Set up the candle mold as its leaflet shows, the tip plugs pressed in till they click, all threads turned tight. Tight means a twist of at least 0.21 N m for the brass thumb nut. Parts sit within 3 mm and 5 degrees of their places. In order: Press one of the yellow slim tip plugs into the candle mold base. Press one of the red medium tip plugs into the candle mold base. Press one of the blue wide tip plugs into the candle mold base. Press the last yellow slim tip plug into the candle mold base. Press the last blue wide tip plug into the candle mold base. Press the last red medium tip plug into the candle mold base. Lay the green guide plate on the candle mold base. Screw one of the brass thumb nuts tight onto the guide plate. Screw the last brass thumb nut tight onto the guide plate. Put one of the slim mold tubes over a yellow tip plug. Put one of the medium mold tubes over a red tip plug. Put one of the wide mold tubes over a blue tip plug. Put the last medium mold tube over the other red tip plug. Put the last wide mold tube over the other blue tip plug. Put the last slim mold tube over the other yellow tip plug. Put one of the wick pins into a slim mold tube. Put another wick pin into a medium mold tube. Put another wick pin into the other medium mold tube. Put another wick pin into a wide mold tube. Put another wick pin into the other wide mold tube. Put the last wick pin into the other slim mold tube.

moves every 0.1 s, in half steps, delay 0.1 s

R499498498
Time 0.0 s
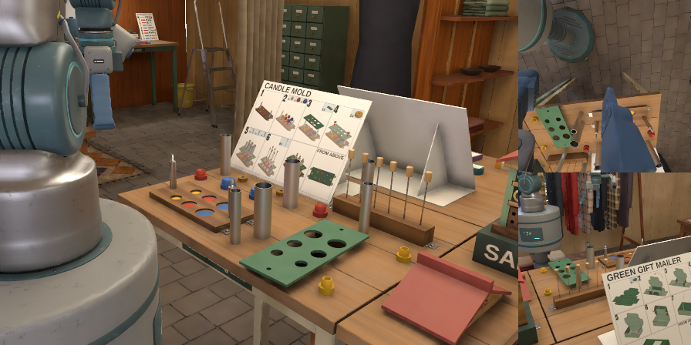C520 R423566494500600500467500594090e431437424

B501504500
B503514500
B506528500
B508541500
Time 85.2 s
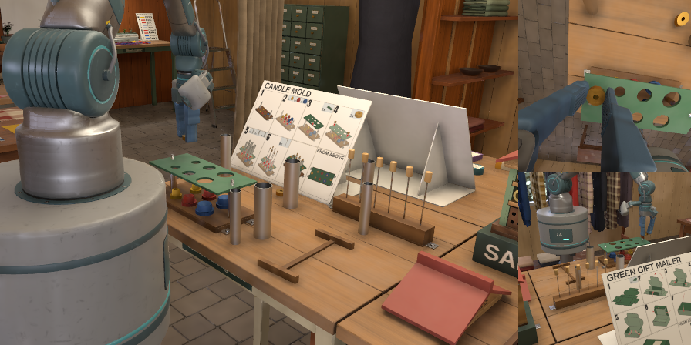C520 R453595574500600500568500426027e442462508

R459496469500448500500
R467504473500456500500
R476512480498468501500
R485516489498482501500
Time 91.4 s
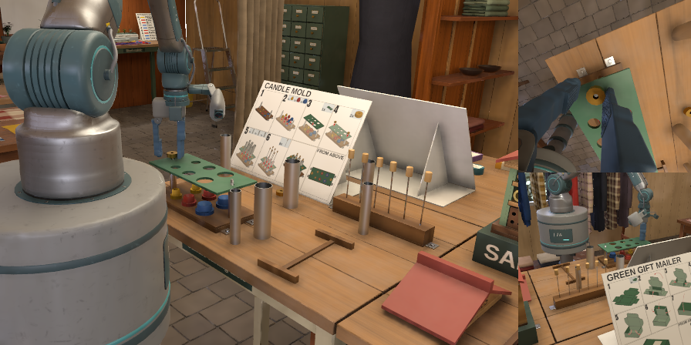C520 R447606573500600500599500511040e440468513

R500496504500452500500
R500498511500408500500
R496498512501386502500
R489496511501382502500
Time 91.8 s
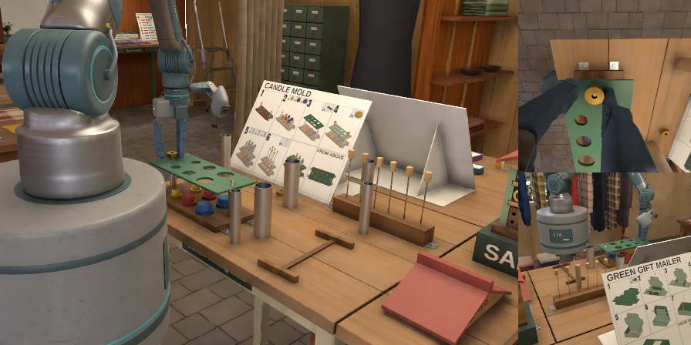C520 R446606576500600499570501571040e440469514

R484496509503382501500
R481498506502384499500
R481498501500384500500
R481496497501384502500
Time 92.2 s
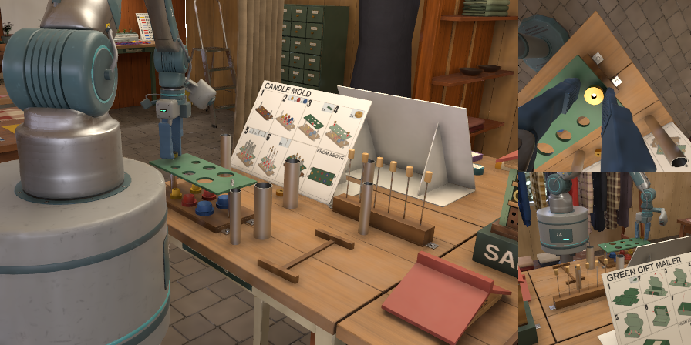C520 R443606577501600499501501600040e437470515

R482496492501384502500
R483498490501384502500
R484498487501382502500
R487496484501382502500
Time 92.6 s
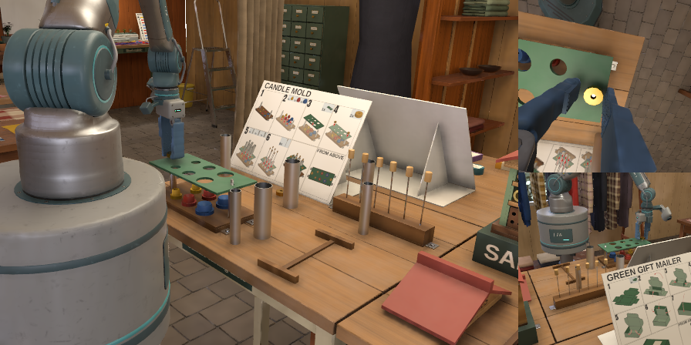C520 R439606575500600500417500556040e435469515

R492496480501384502500
R496496480501384502500
R500498478500384500500
R502498480498384501500
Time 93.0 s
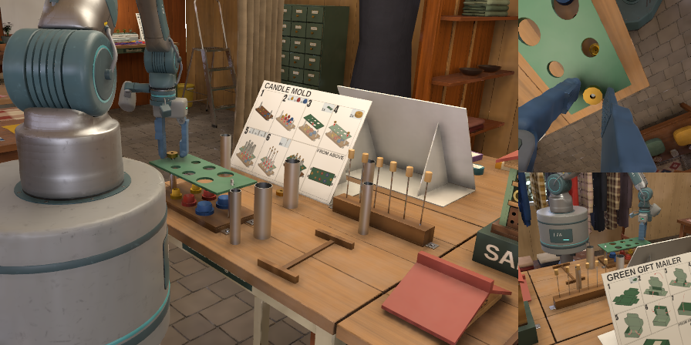C520 R439606571500600501404500472040e435467513

R505498481498384501500
R510496483500384500500
R514496486500382500500
R515498489498382501500
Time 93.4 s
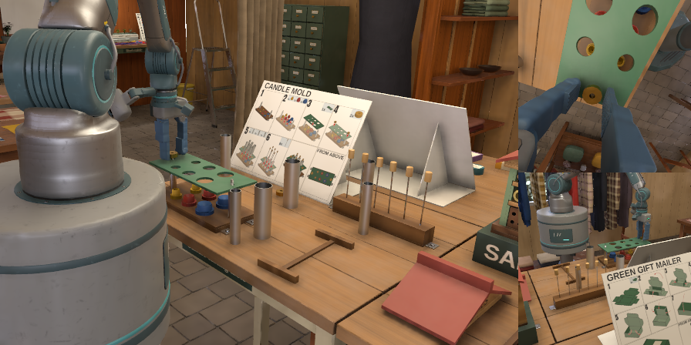C520 R441606569500600501451501413040e436465512

R517498493498384501500
R518498497500384500500
R517496499500384500500
R514496503500388500500
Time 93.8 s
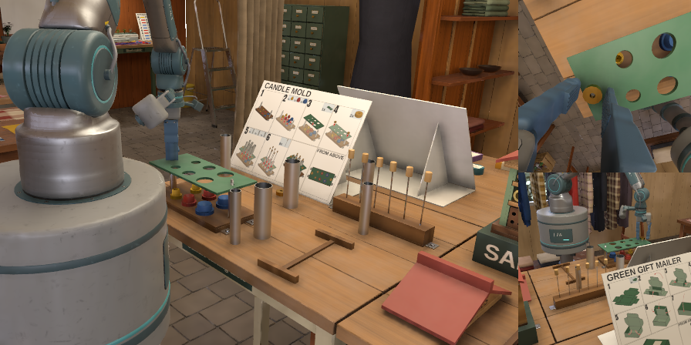C520 R445606568500600500535500406040e439466512

R509498507500406500500
R504498509502432499500
R500498506501464497500
R498496501499488498500
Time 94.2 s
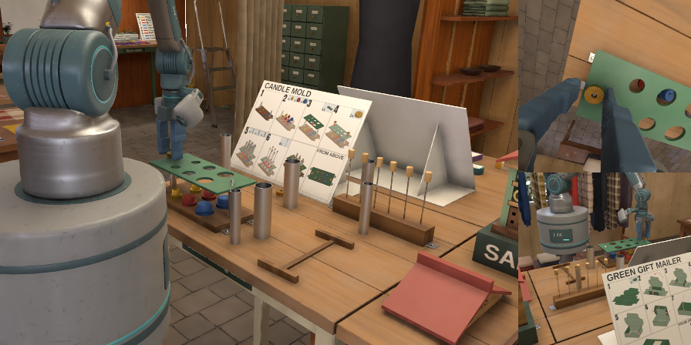C520 R446606570500600500578500437040e439467512

hold
hold
R500498496502502499460
hold
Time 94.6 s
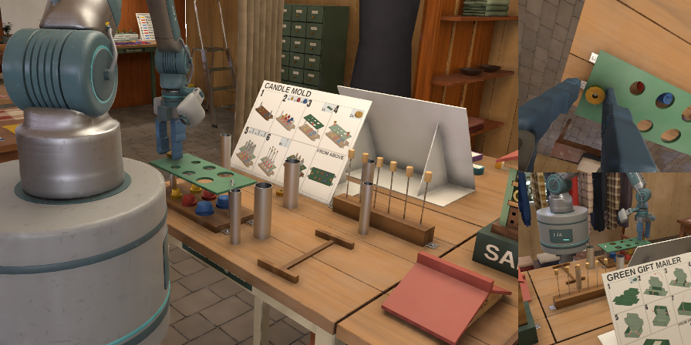C520 R446606570500600500578500437040e439467512

R498498496500500500500
R499496498
hold
hold
R500496496500508500500
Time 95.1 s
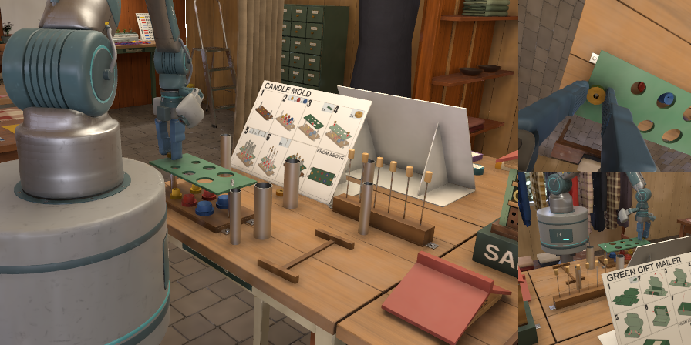C520 R446606571500600500578500437027e439467512

R497496493500546500500
R492496490500590500500
R488496492500610500500
R486498493500614500500
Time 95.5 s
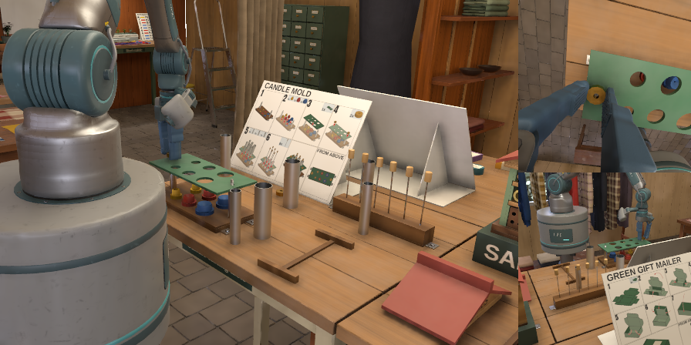C520 R445606570500600500543500410027e438466512

R487498495500614500500
R486498497502614499500
R487498501502614499500
R488498503503614501500
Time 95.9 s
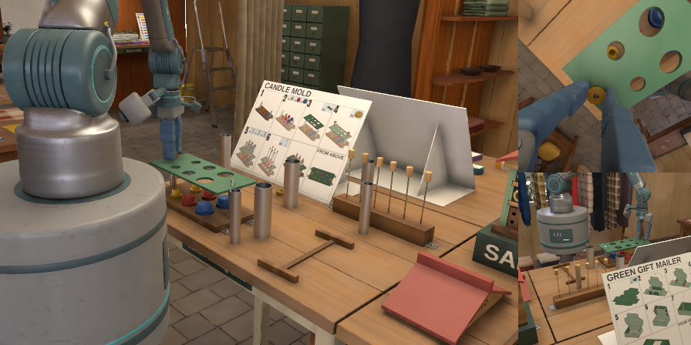C520 R442607570501600499461500408027e436466512

R491498504503612501500
R492498506502614499500
R494498507502614499500
R496498506502614499500
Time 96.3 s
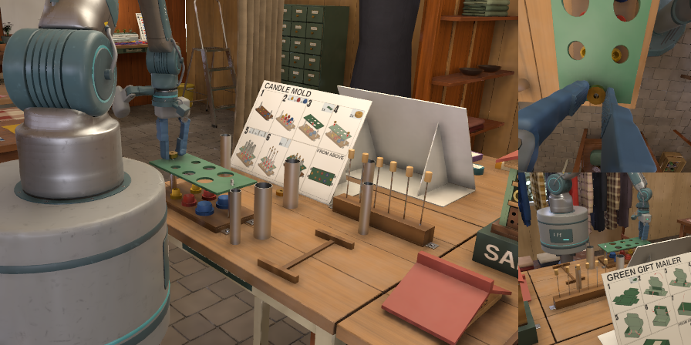C520 R440607572500600500405500468027e436467513

R499498507501614497500
R500498506501614497500
R504498505501614497500
R506498504499614498500
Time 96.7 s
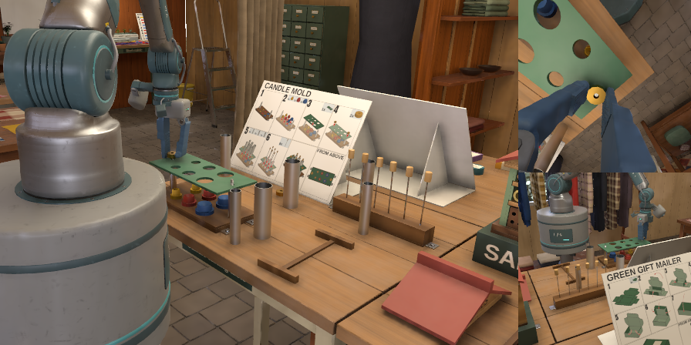C520 R441607575499600500413499549027e436468514

R507498501499614498500
R509498501499614498500
R510498498499614498500
R509498496499614498500
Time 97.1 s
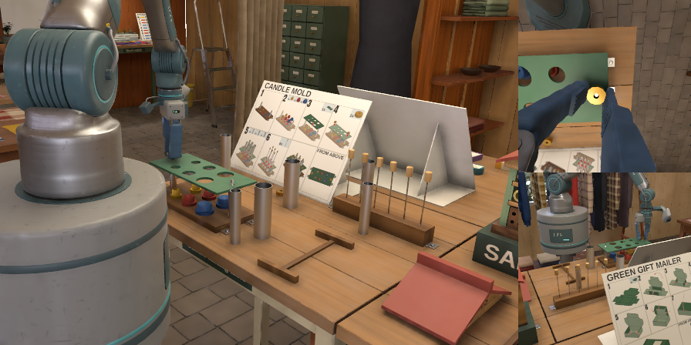C520 R443607576499600501479499598027e438469514

R508498494497614499500
R510498492497614499500
R506498489497614499500
R505498487497614499500
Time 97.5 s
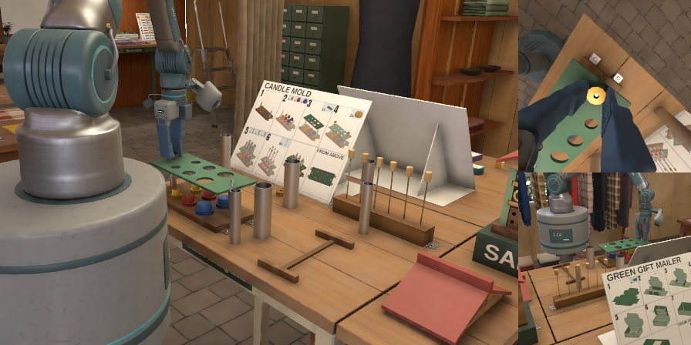C520 R446607575500600501567499574027e439469514

R503498486497614499500
R501498487498606501500
R500498489498568501500
hold
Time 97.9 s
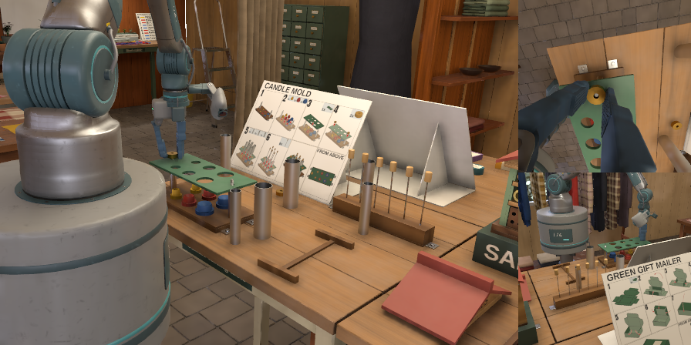C520 R447607573500600501599499515027e439468513

R498498496498504501500
hold
R497498499498500501513
hold
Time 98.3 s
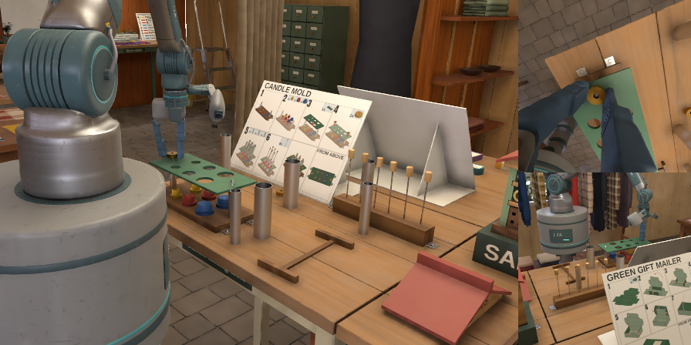C520 R447607573500600500599500511027e439468513

hold
hold
R497496499500492500500
R500496504500452500500
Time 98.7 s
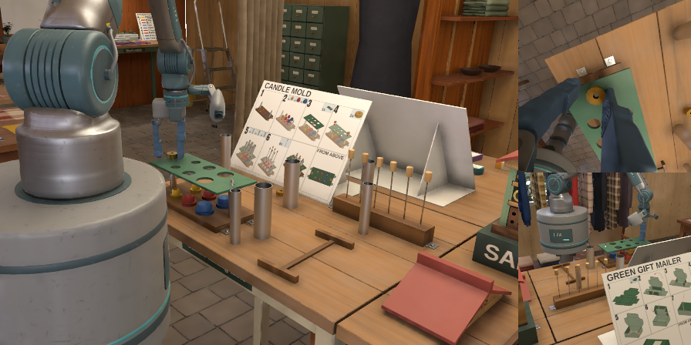C520 R447607573500600499598500517040e439468514

R501496513501408502500
R495496515501386502500
R490498513503382501500
R484498509503382501500
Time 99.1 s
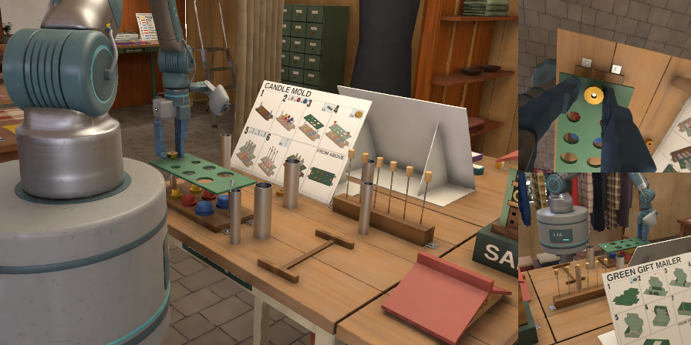C520 R446607576500600500562500578040e439470515

R483498505502384499500
R481496501500384500500
R480496498501384502500
R482498492501384502500
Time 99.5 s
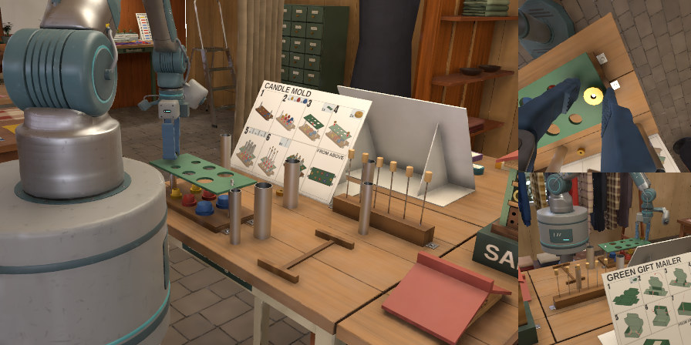C520 R442607577500600500479500598040e437470515

R482498488501384502500
R484496487501382502500
R487496484501382502500
R492498480500384500500
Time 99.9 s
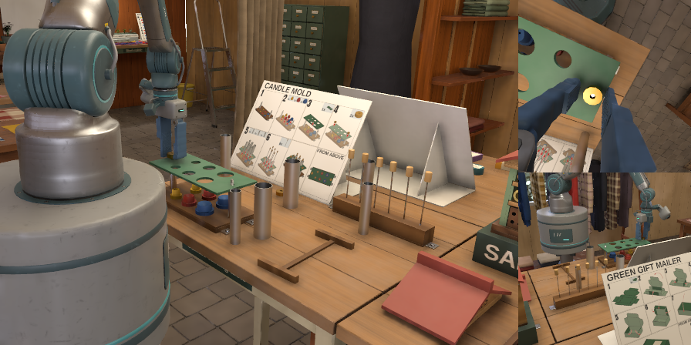C520 R439607574500600500407500536040e435469514

R496496480500384500500
R500496478498384501500
R502498480499384503500
R508498482499384503500
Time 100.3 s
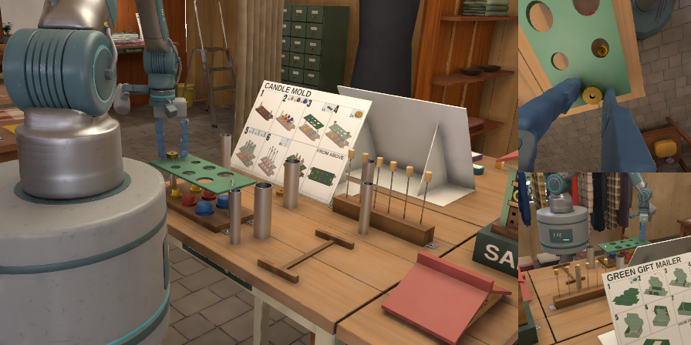C520 R439607571500600500408500462040e435467513

R510498483500384500500
R512496486500382500500
R514496488500382500500
R517498493500384500500
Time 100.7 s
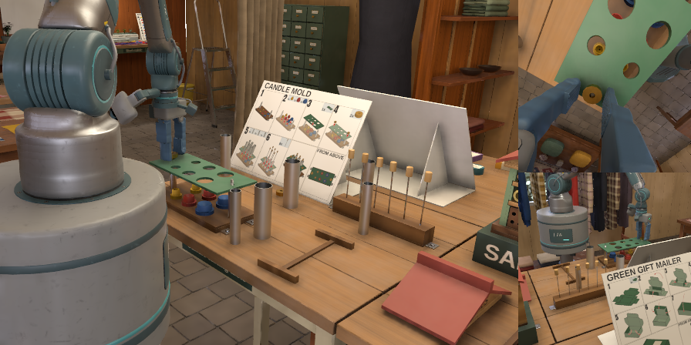C520 R442607568500600501482500402040e437465512

R518498497500384500500
R518498501500384500500
R515496505499388498500
R509496507499406498500
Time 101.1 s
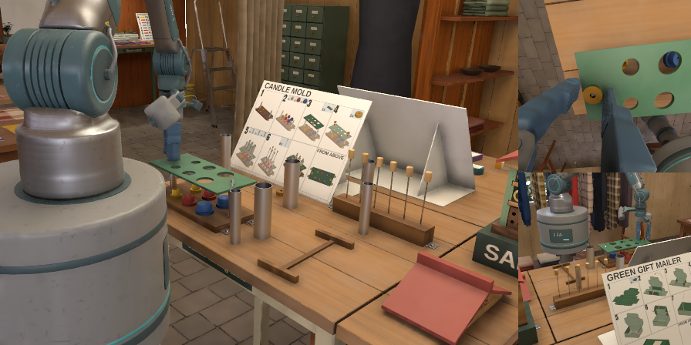C520 R446607569500600500554500416040e439466512

R503498507500432500500
R500498504500464500500
hold
hold
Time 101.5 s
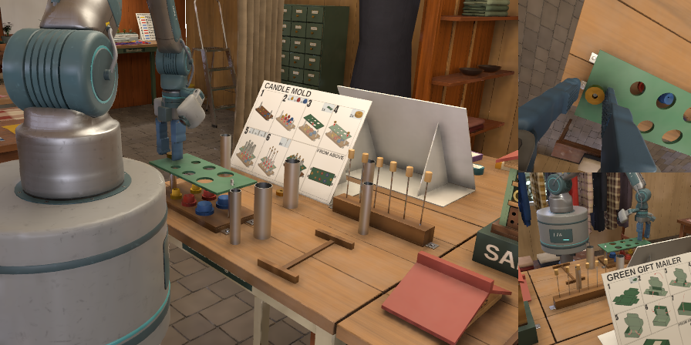C520 R446607571500600500578500437040e439467513

hold
R499498498502500499460
hold
R498496496500500500500
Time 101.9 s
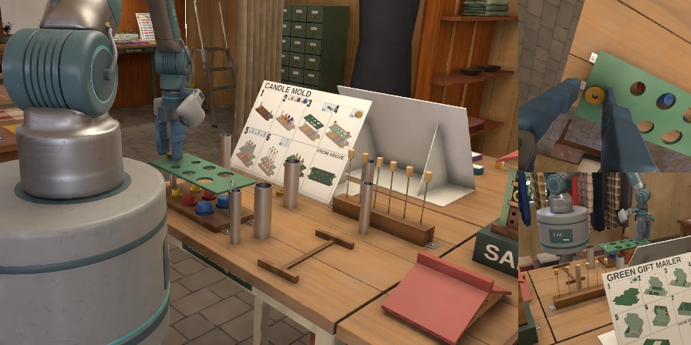C520 R446607571500600500578500437028e439467512

R498496496
R500496494500508500500
R494496492500548500500
R489496489500590500500
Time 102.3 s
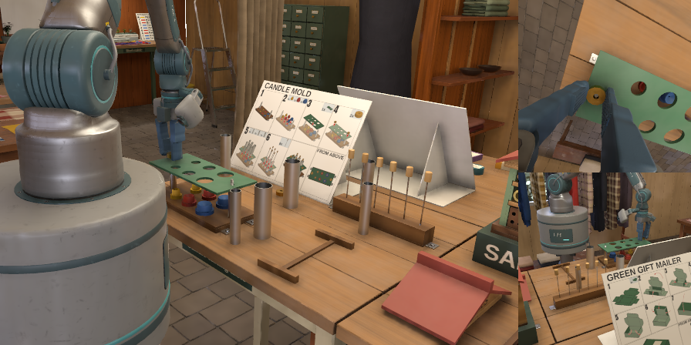C520 R445607570500600500561500421027e439467512

R487496490500610500500
R486496493500612500500
R485496495500612500500
R486496497501614502500
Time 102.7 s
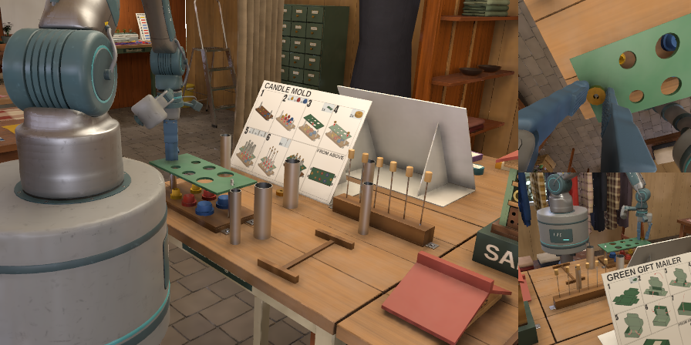C520 R443607570501600500492500400027e437466512

R487496499503614501500
R487496501502614499500
R489496505502614499500
R492496506502614499500
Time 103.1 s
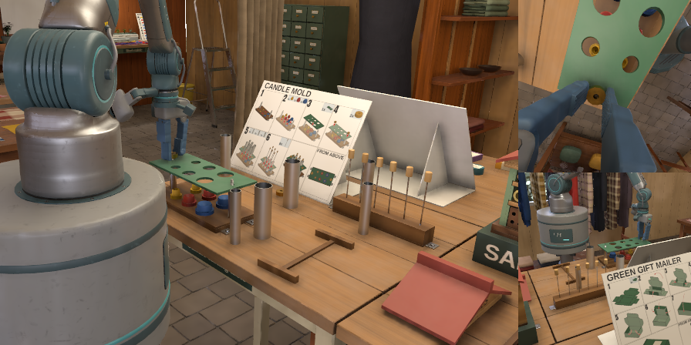C520 R441607571500600499420500440027e436467513

R494496507502614499500
R497496508502614499500
R499496507501614497500
R500496506501614497500
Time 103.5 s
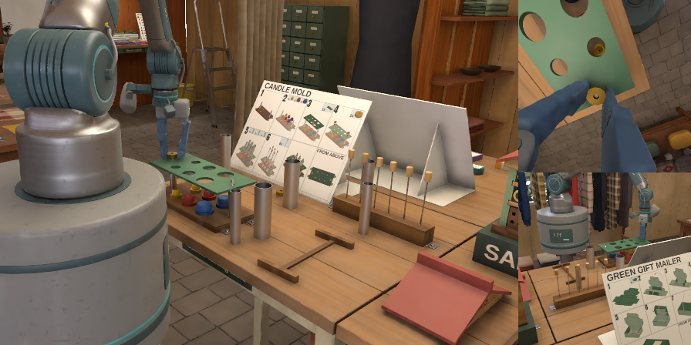C520 R440607574500600500402500520027e436468514

R502496506501614497500
R506496504499614498500
R508496503499614498500
R509496501499614498500
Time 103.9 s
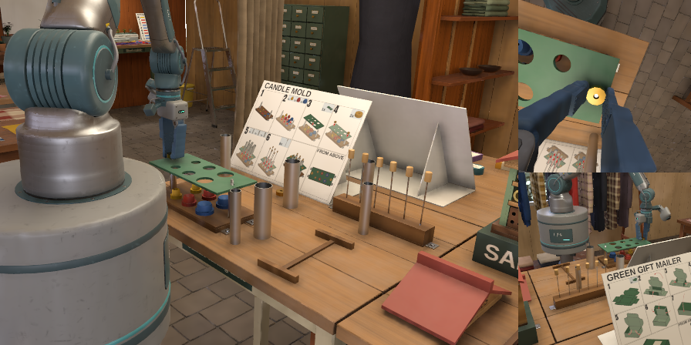C520 R442607576499600500449499586027e437469515

R510496498499614498500
R509496496499614498500
R510496494497614499500
R509496490497614499500
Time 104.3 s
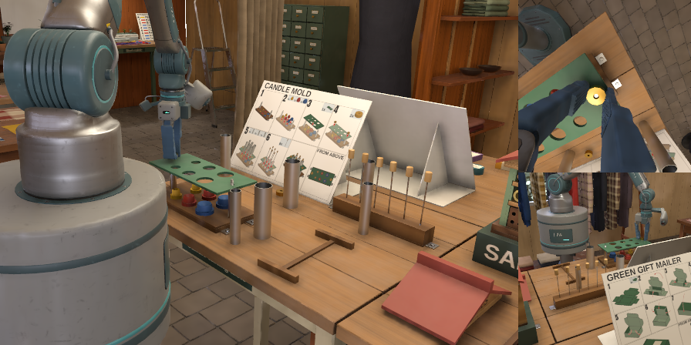C520 R445607576499600501541499591027e438469515

R508496488497614499500
R505496487497614499500
R505496485497614499500
R502496484497606499500
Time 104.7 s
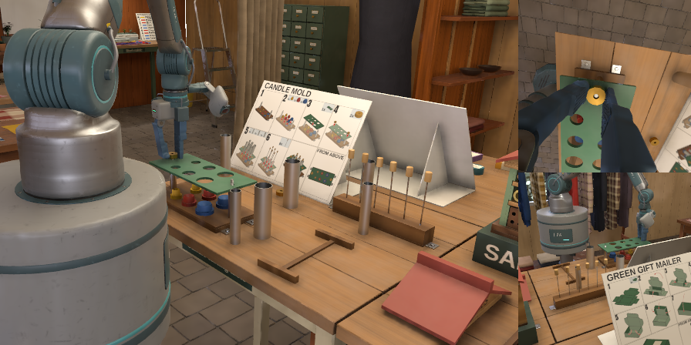C520 R447607574500600501592499540027e439468514

R500496489497566499500
R498496494498524501500
R498496496498504501500
hold
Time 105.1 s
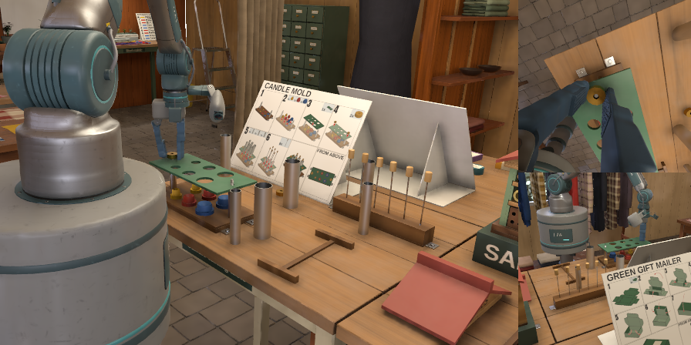C520 R447607573500600501599500511027e439468514

R498496496498500501513
hold
hold
hold
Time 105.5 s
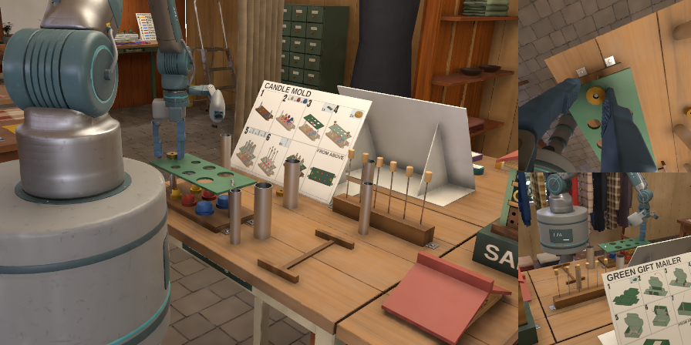C520 R447607573500600500599500511040e440468514

R497498499500492500500
R498498505500452500500
R499498513501408502500
R495498515501386502500
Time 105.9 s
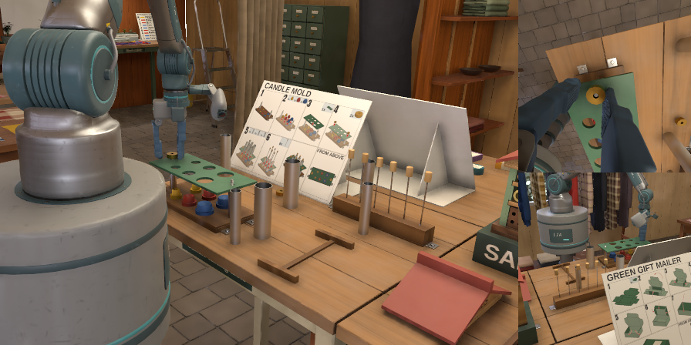C520 R447607575500600500590500544040e440469514

R490496513500382500500
R484496509502382499500
R483498505503382501500
R480498500501384502500
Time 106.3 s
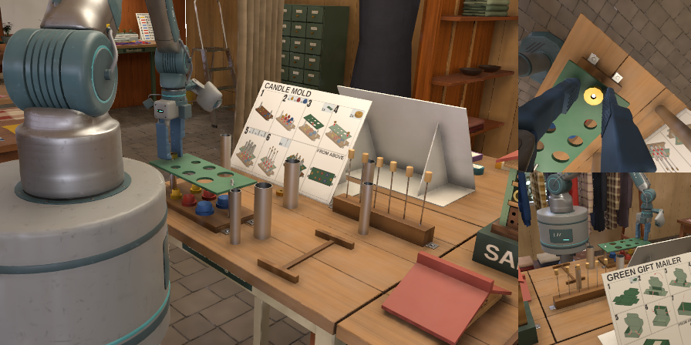C520 R444607577500600500522500597040e438470515

R481496497501384502500
R482496494501384502500
R483498490501384502500
R483498485501384502500
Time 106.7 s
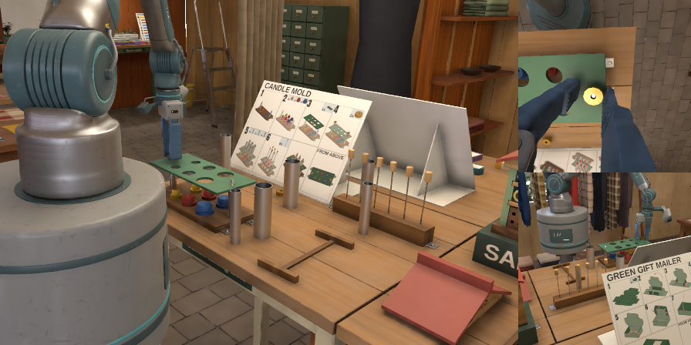C520 R440607576500600500440500580040e436470515

R487496484501382502500
R492496480500382500500
R496496480500384500500
R498498479500384500500
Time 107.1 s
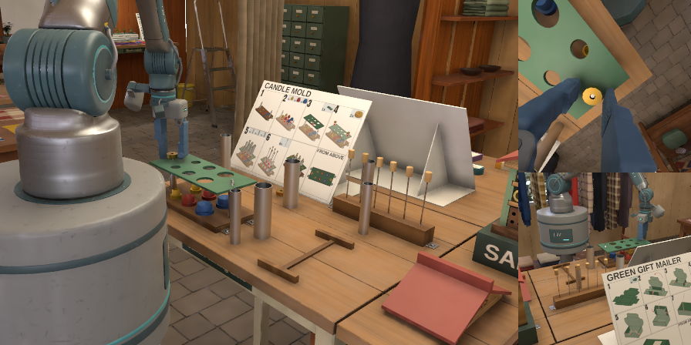C520 R439607573501600500400501504040e435468514

R502498480499384503500
R508498482498384501500
R513496484500384500500
R514496486500384500500
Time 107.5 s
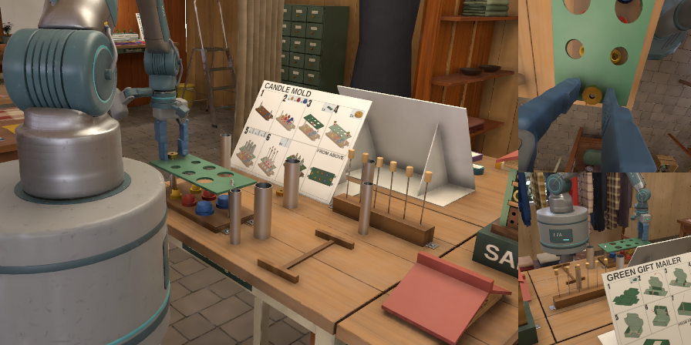C520 R440607570500600501433501426040e436466512

R514496488498382501500
R517498493498382501500
R516498498500384500500
R515498500500384500500
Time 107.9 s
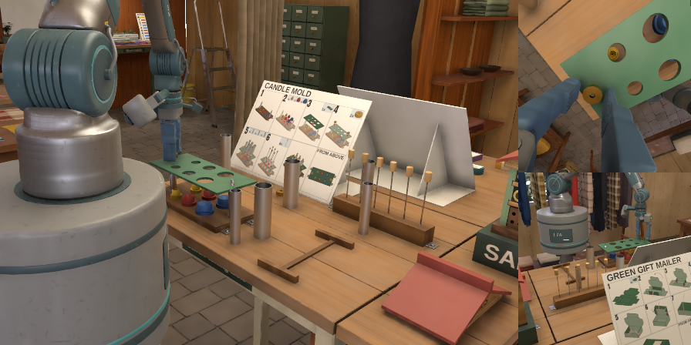C520 R444607568500600500514500401040e438466512

R514496503500388500500
R509496507500406500500
R504498509501432497500
R500498506501464497500
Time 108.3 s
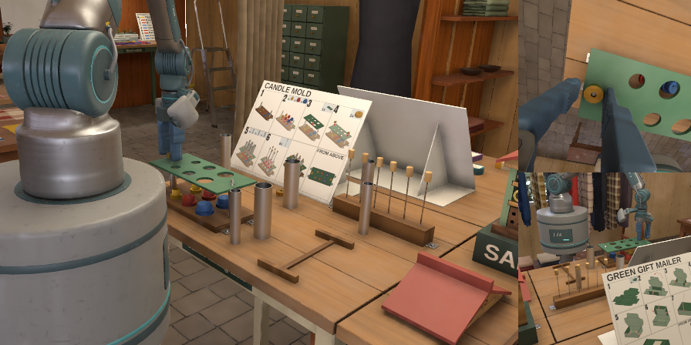C520 R446607570500600500577500436040e439467512

hold
R498496496500500500500
hold
R498498496500500500460
hold
